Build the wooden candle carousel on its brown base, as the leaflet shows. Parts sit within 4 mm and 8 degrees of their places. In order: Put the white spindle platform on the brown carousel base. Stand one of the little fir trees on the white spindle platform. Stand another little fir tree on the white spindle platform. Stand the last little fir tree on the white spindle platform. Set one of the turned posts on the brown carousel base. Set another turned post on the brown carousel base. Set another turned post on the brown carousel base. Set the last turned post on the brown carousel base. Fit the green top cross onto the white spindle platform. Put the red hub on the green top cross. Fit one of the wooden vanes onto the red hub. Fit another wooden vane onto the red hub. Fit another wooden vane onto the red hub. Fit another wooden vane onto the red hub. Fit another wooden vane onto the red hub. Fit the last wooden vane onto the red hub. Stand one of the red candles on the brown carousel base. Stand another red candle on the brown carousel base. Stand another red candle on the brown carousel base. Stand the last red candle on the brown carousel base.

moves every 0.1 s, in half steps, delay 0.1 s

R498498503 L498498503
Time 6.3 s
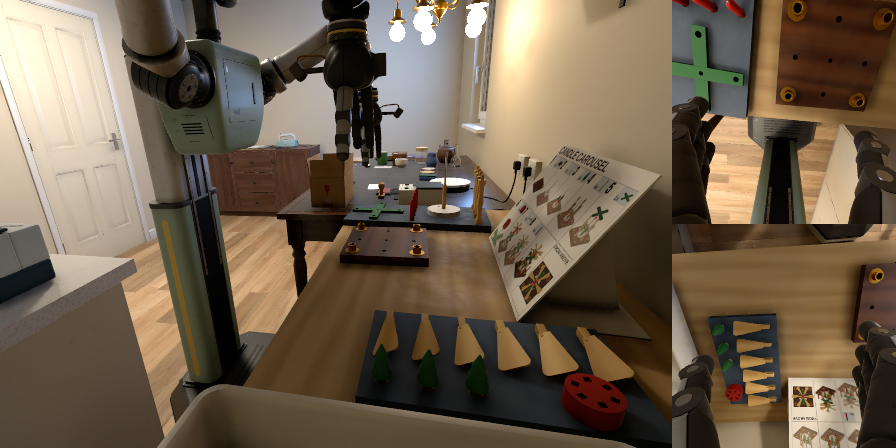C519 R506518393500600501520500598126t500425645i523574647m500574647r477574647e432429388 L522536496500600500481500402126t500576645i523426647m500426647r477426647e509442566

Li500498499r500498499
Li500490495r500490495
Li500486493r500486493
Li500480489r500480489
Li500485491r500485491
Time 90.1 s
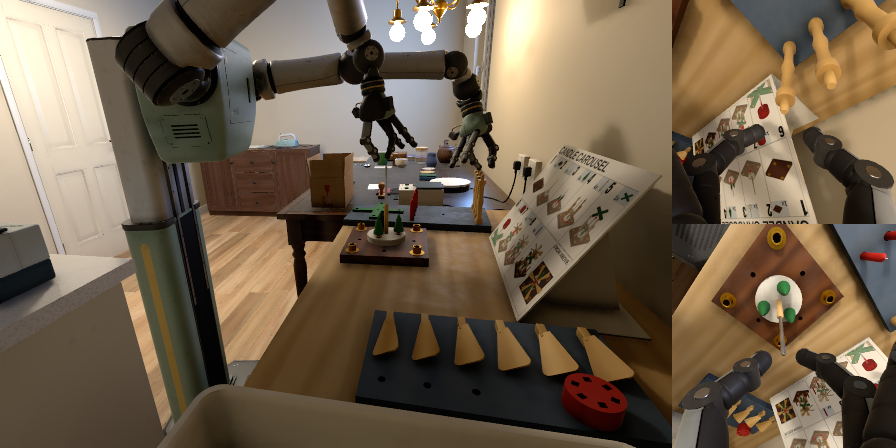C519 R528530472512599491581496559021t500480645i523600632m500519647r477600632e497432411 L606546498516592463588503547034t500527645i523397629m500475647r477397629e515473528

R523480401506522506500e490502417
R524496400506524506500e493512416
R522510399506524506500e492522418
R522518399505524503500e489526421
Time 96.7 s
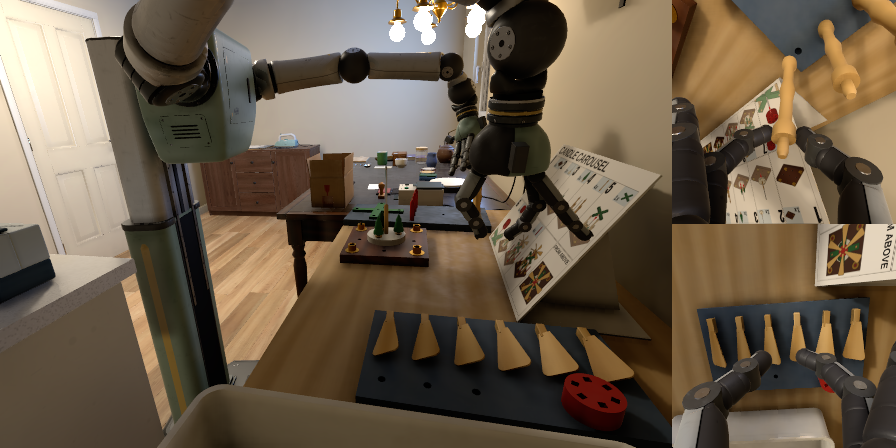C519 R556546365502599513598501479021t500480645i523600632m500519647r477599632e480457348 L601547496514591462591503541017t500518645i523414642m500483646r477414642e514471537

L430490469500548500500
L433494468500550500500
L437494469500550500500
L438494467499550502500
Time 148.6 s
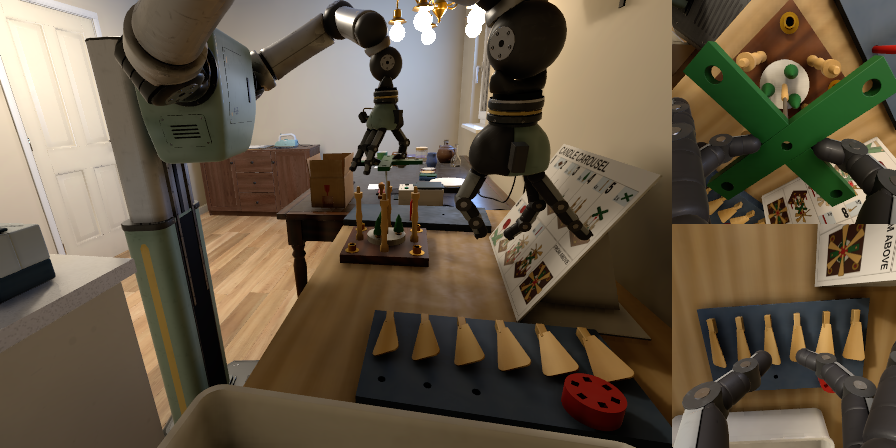C519 R556546366502599513598500479021t500480645i523600632m500519647r477599632e480457348 L531538470500600501584500554043t500534630i523413641m500473630r477421645e505441535

hold
L498500503499500502500
L499504506498498503500
L497506505
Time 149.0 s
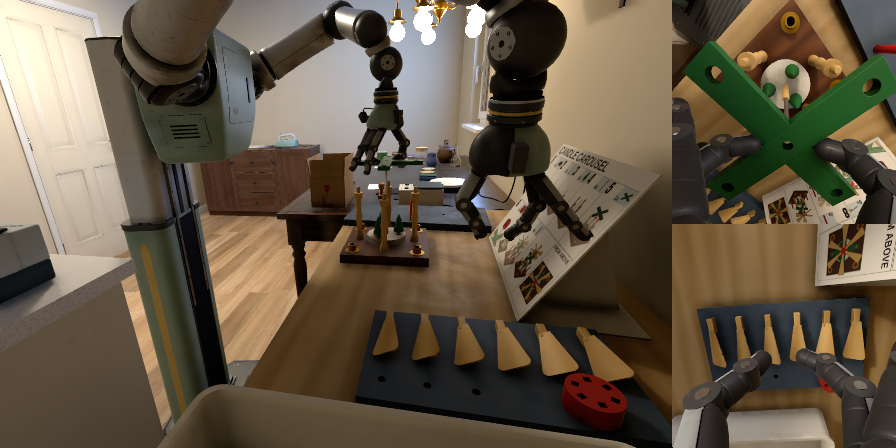C519 R556546365502599513598501479021t500480645i523600632m500519647r477599632e480457348 L531539470498600500584501555043t500534630i523413641m500474630r477423645e505441535

L498504503
L496504502
L496506502
hold
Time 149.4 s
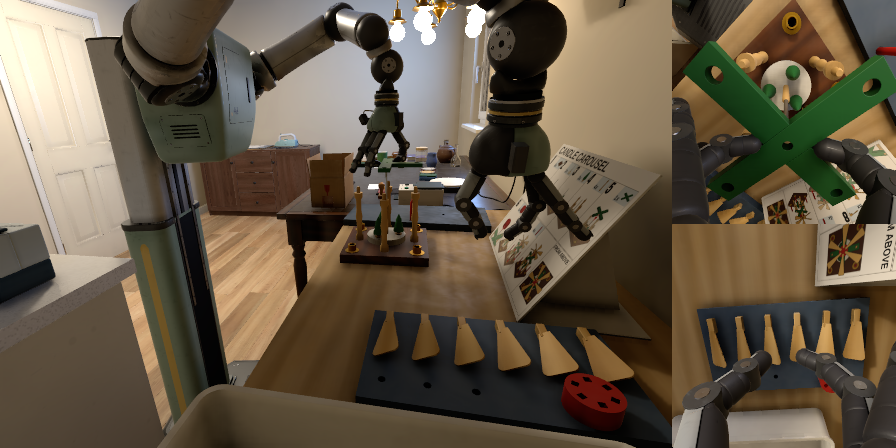C519 R556546365502599513598501479021t500480645i523600632m500519647r477599632e480457348 L531540470498600500583501555043t500534630i523413641m500474630r477423645e506442536

hold
hold
L496516502
L496534502498500499500
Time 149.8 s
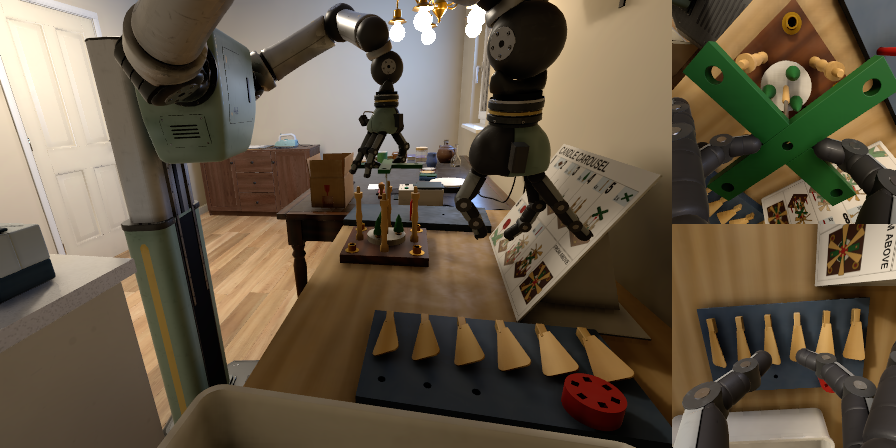C519 R556546365502599513598500479021t500480645i523600632m500519647r477599632e480457348 L531542470498600500583501555043t500534630i523413641m500474630r477423645e506443536

L497542501
L499540502
L498530503
L496520502
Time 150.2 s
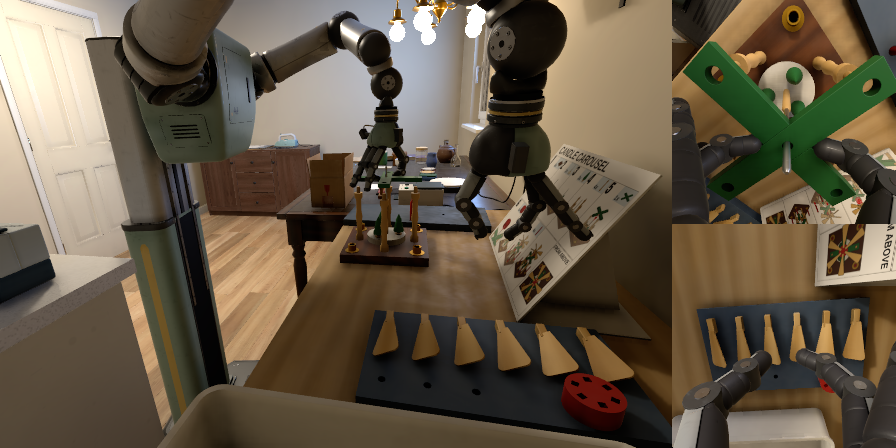C519 R556546365502599513598501479021t500480645i523600632m500519647r477599632e480457348 L531550470498600500583502555043t500534630i523413641m500474630r477423645e509448535

L496508502499500497500
hold
L499498502
hold
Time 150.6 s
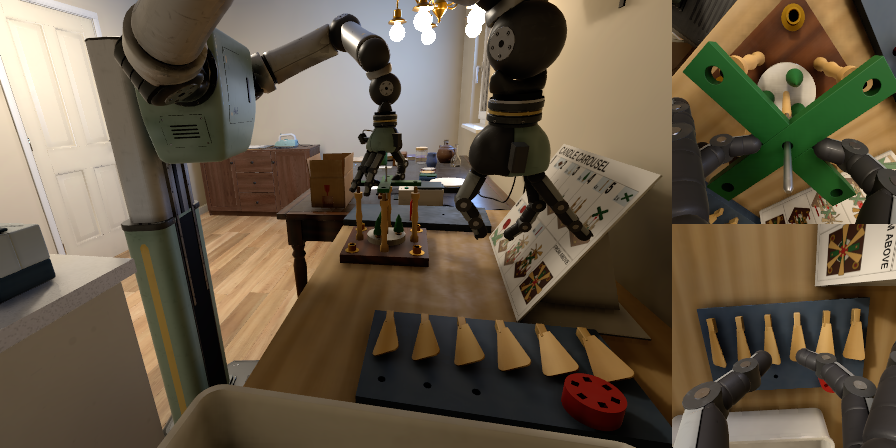C519 R556546365502599513598500479021t500480645i523600632m500519647r477599632e480457348 L531552470499600499584501555043t500534630i523413641m500474630r477423645e509449535

hold
L499500502
L499502502502500501500
L499504502
L498504503
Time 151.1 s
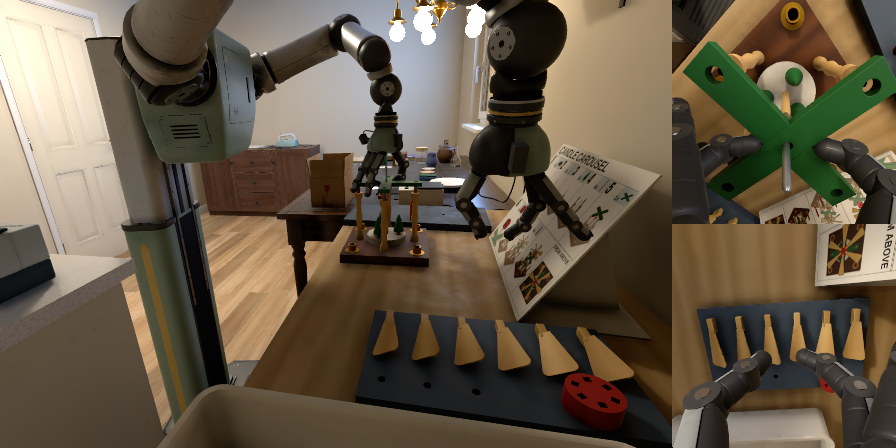C519 R556546365502599513598501479021t500480645i523600632m500519647r477599632e480457348 L531552470499600500583501555043t500534630i523413641m500474630r477423645e509449535

L498506503
L496506502
hold
hold
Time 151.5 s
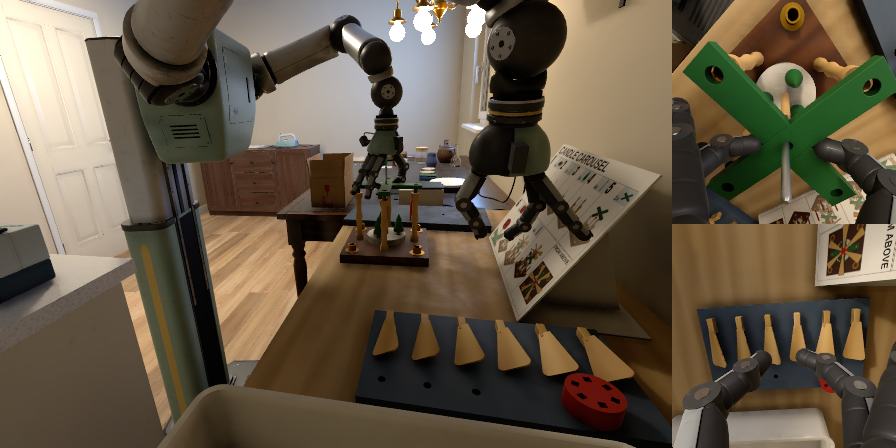C519 R556546365502599513598501479021t500480645i523600632m500519647r477599632e480457348 L531554470499600500583501555043t500534630i523413641m500474630r477423645e509451534

hold
L499510502e501502494
L498518503
L498514503
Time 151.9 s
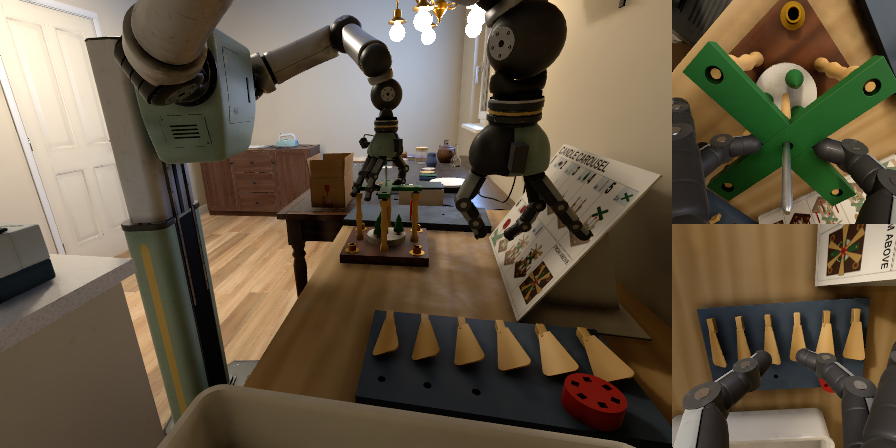C519 R556546365502599513598500479021t500480645i523600632m500519647r477599632e480457348 L531556470499600500584501555043t500534630i523413641m500474630r477423645e510451534

hold
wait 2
Lt500496501i500498498m500507499r500498499
Lt500505509i500496497m500496509r500492496
Lt500522516i500489492m500475518r500484491
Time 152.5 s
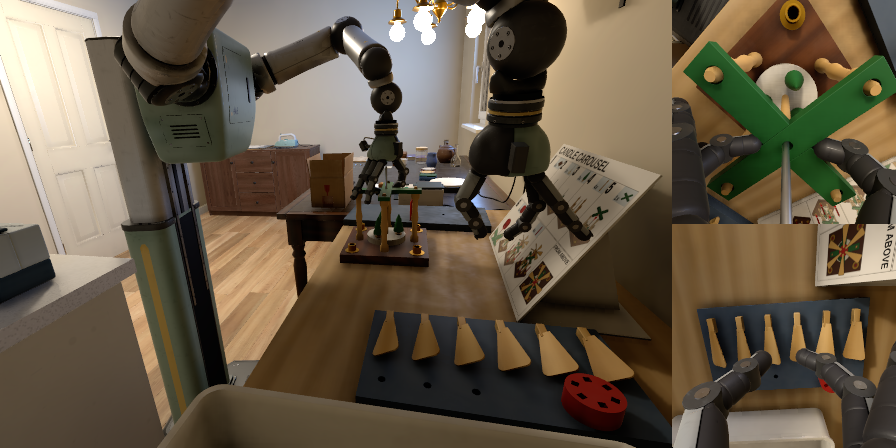C519 R556546365502599513598501479021t500480645i523600632m500519647r477599632e480457348 L531557470499600500584501555043t500535632i523413642m500474632r477421644e510451534

Lt500537514m500457516r500483490
Lt500533507m500459507r500483489
Lt500522501i500496497r500489492
Lt500511498i500496496m500490498r500493494
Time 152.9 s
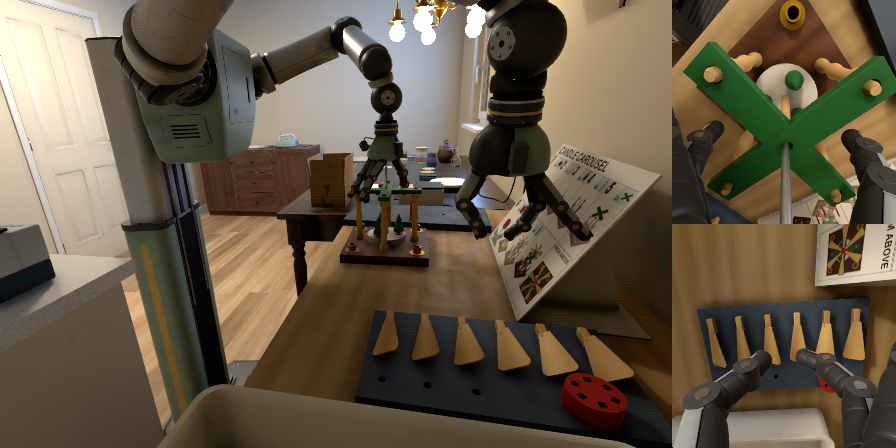C519 R556546365502599513598501479021t500480645i523600632m500519647r477599632e480457348 L531557470499600500584501555123t500570646i523402634m500430647r477401632e510451534

Lt500506499i500496496
hold
R503504499498502499500 L497494501t500497500i500495495m500504500
R512516496498504499500 L497484501t500492500m500508500
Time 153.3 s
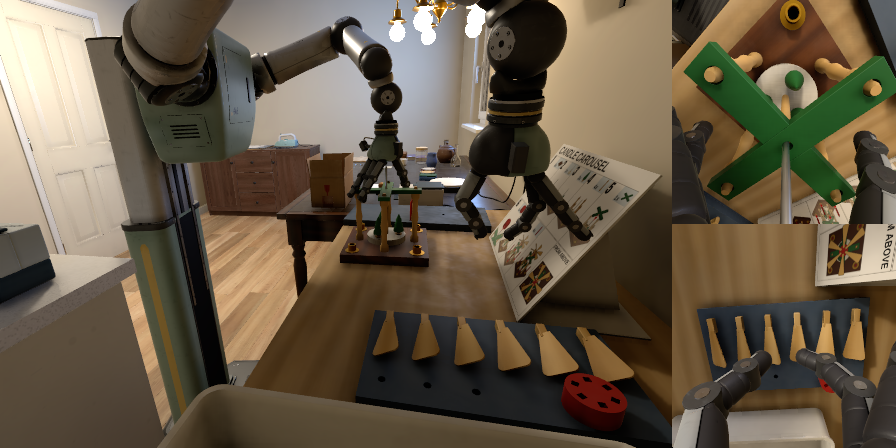C519 R556546365502599513598500479021t500480645i523600632m500519647r477599632e480457348 L531557470499600500583501555126t500575645i523403634m500427647r477401632e510451534

R527538491498506499500 L496476502t500489500m500510500
R542562488499508497500e546548528 L498470503t500489500m500510500
R552578487e556566539 L498466511t500491500m500510500
R557582488499500497500e562574552 L496462526t500493500m500511500
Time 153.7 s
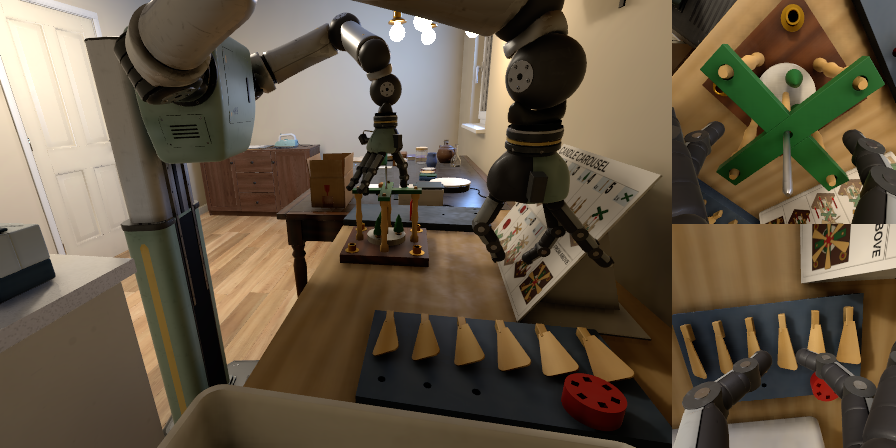C519 R565560363504599513597500475021t500480645i523600632m500519647r477599632e489466353 L530550471499600500584501555104t500562646i523402633m500440647r477402633e508448535

R554574496498496496500e560568560 L494458552t500494499m500511500
R545560504498494496500 L490458583t500494499m500511500
R528542508498494496500 L486462599t500493499m500512500
R511532505 L485464606501500498500t500493500m500512500e462478589
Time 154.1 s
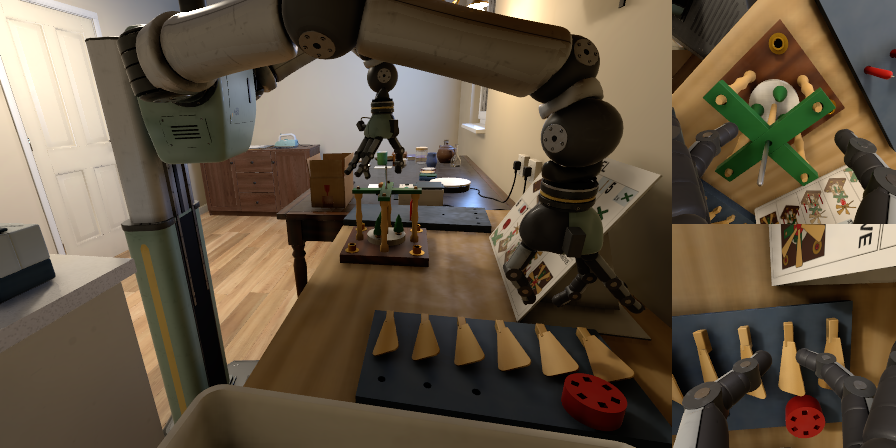C519 R575574363504599513598498478021t500480645i523600632m500519647r477599632e499478365 L529542486499600500583501555084t500555645i523402633m500453647r477402633e503443551

R500522500 L485468606t500492500m500512500e457480586
L487468607t500491500m500511500e453486586
R497500501 L488470605t500491500m500512500e449494584
L488472605t500491500m500512500e446498577
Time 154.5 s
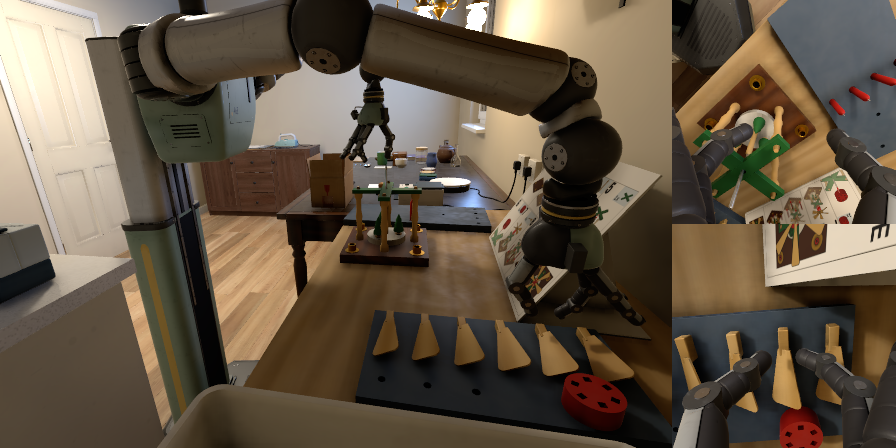C519 R576578362505599513598498478021t500480645i523600632m500519647r477599632e500480366 L527535509500600500584500555063t500547645i523402633m500467647r477402633e492439571

L488470608t500491500m500507500e441500574
L487470607t500491500m500505500e439502570
L487470607t500490500m500504500
L487472607501500498500t500489500e436502555
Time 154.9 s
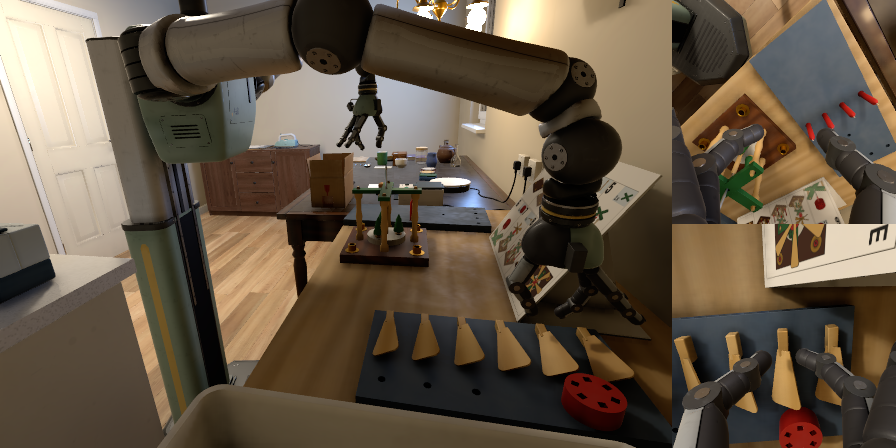C519 R576578363505599513598498478021t500480645i523600632m500519647r477599632e500480366 L524529533500600500584500555045t500537645i523402633m500475647r477402633e477440588

L488478596t500488500e440496541
L489484580t500498499i500496496m500504499e452502532
L492492559t500496498i500498498m500509497r500498498
L495502539t500497500i500495496m500499500r500496496
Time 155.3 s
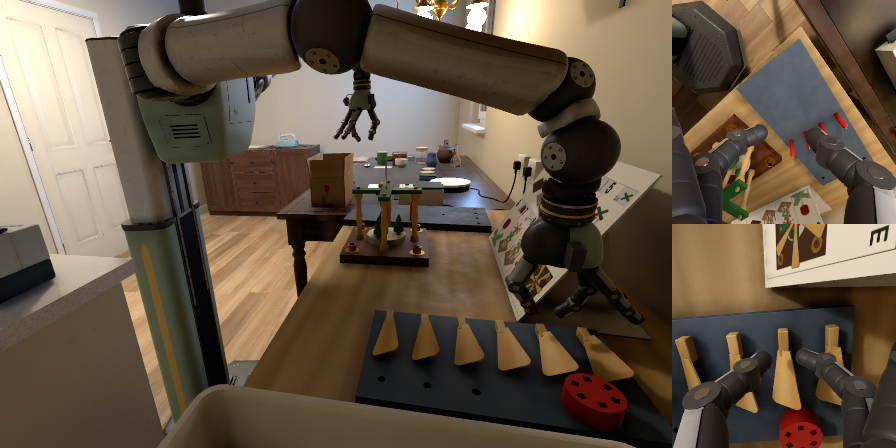C519 R576577363505599512598498478021t500480645i523600632m500519647r477599632e500480366 L522526550501600499584500555032t500530645i523403634m500480646r477402633e465442597

L496506521t500499500m500499500
L497502510t500497500i500496496m500502500r500496497
Lt500500501i500497497m500498501r500495496
hold
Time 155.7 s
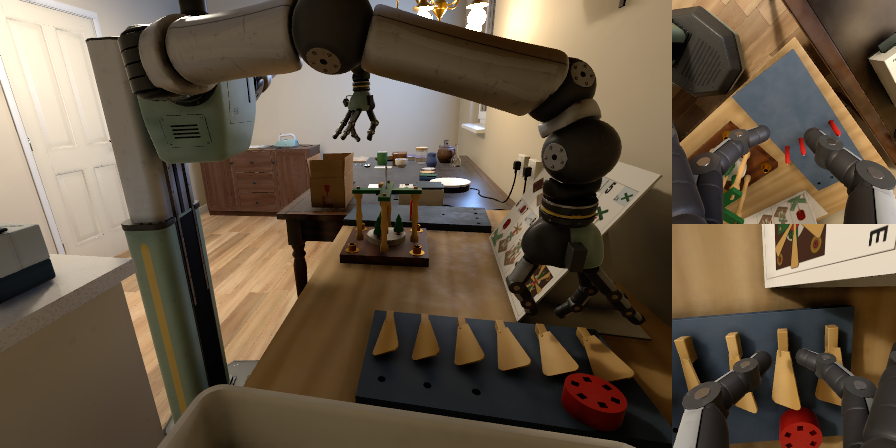C519 R576578363505599512598498478021t500480645i523600632m500519647r477599632e500480366 L522527553500600500584500555029t500527645i523401632m500481646r477400631e464443598

Lt500497500i500497498m500496501
Lt500497500
Li500496496
R496498500 L499500497i500498498
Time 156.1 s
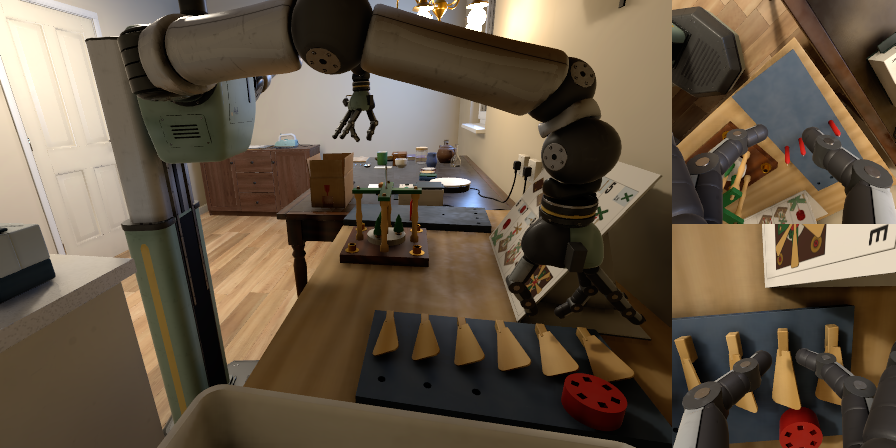C519 R576578363505599512598498478021t500480645i523600632m500519647r477599632e500480366 L522527553500600500584500555030t500525645i523399630m500477647r477399630e464443598

hold
L498498499
hold
hold
R497514501500502500500
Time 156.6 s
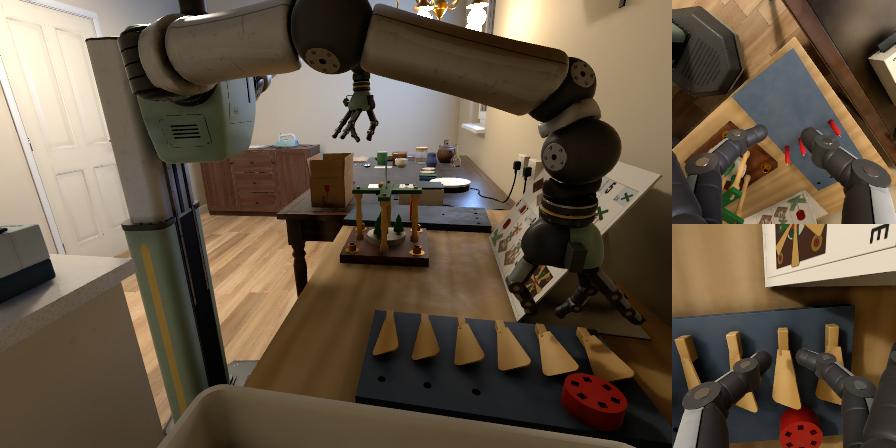C519 R576578363505599512598498478021t500480645i523600632m500519647r477599632e500480366 L522527553500600500584500555030t500525645i523398629m500477647r477399630e465443598

R497530501502504501500
R497536501502504501500
R498532499500504500500
R497526501
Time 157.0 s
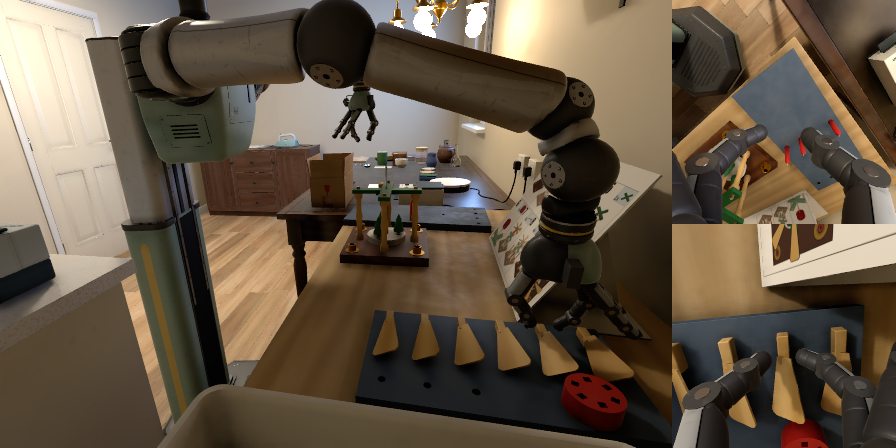C519 R576585363505599513597499476021t500480645i523600632m500519647r477599632e501486368 L522527553500600500584500555030t500525645i523398629m500477647r477399630e465443598

R496518500
R496508500
hold
hold
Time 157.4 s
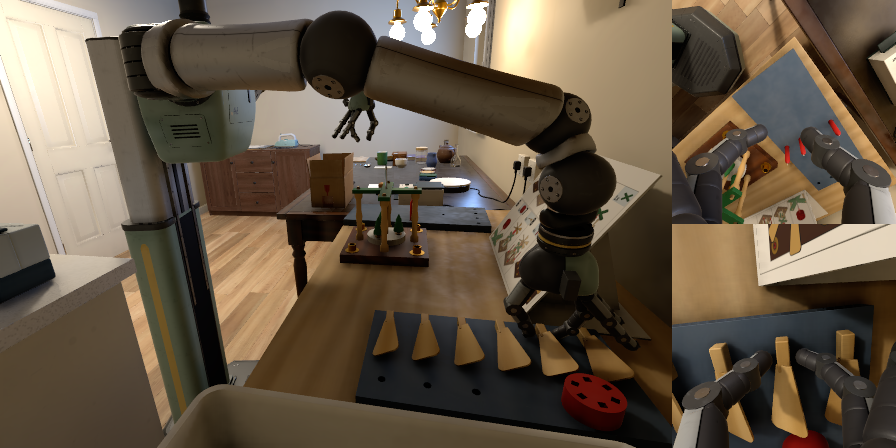C519 R576587363505599513597498475021t500480645i523600632m500519647r477599632e502488369 L522527553500600500584500555030t500525645i523398629m500477647r477399630e465443598

hold
R497502501t500504500i500503497m500495500r500503497
R496504502t500505500m500494500
Rm500494500
Rt500505500m500494499
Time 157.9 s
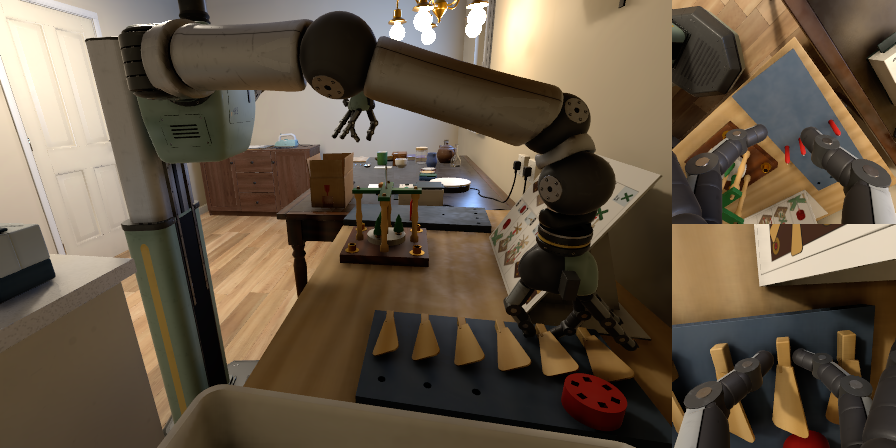C519 R576587363505599513597499475013t500482645i523599632m500514647r477598633e502488369 L522527553500600500584500555030t500525645i523398629m500477647r477399630e465443598

R500504500t500505500m500494500r500504496
Rt500505500m500494500
Rt500505498m500492497
Rt500516492i500501499m500476486r500502499
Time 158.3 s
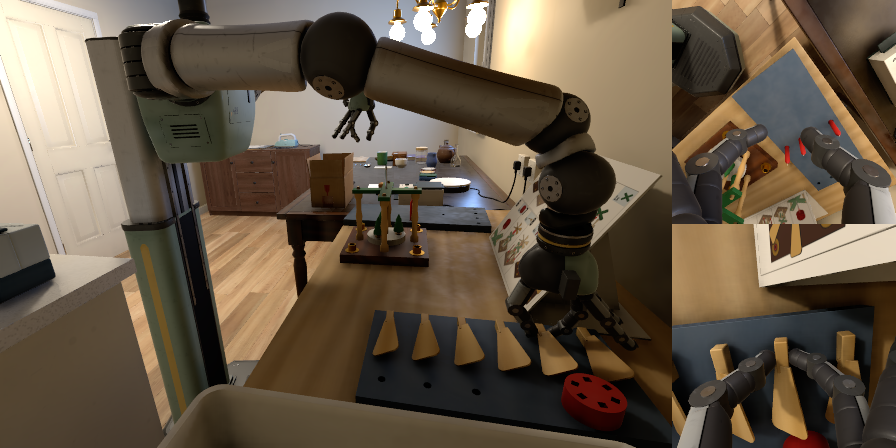C519 R576587363505599513597499475008t500484645i523599632m500511648r477598633e502488370 L522527553500600500584500555030t500525645i523398629m500477647r477399630e465443598

Rt500526486i500498502m500463474r500499501
Rt500528484i500495504m500460471r500495504
Ri500494504m500460471r500493505
R496504500t500527485i500494504r500493505
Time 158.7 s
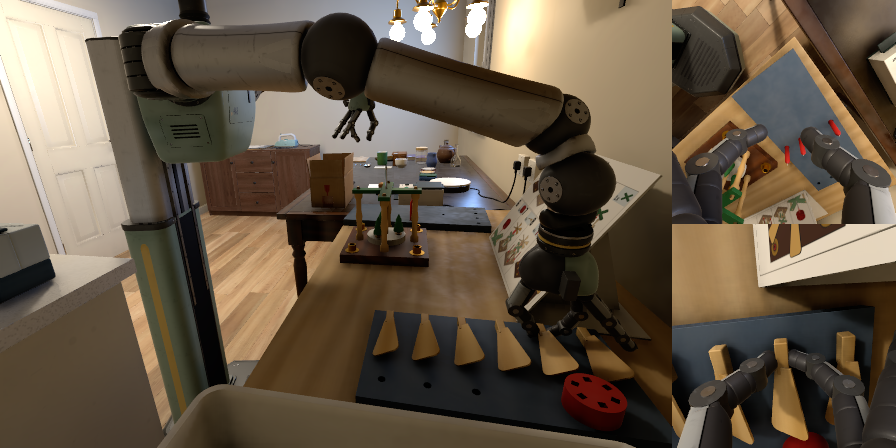C519 R576588363505599513597499475005t500486644i523594636m500509646r477595636e502488370 L522527553500600500584500555030t500525645i523398629m500477647r477399630e465443598

R488504500i500494504r500495504
R480504497i500493504r500494504
R472504497500498500500
R463504496500496500500t500525486i500494503r500497502
